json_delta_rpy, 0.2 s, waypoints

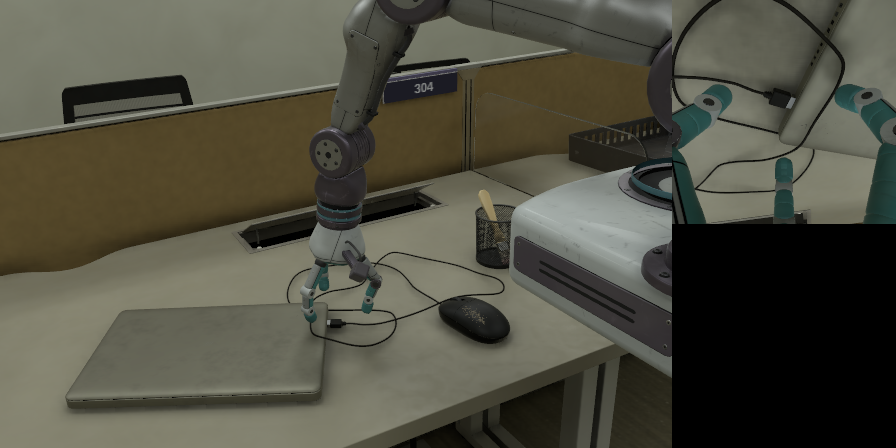R 425 228 46, 11 7 -99, 59 80 12, 78, tips 0 -46 123, 39 23 123, -39 23 123. Camera -323 547 500, 85 -37 -38, -43 -90 -6

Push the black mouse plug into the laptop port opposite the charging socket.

{"arm": {"position": {"x": 5.0, "y": 8.7, "z": 0.4}, "rotation": {"roll": 1.4, "pitch": -1.6, "yaw": -1.5}, "index": {"index_x": 0.3, "index_y": 0.2, "index_z": 0.0}, "middle": {"middle_x": -0.3, "middle_y": 0.2, "middle_z": 0.0}}}
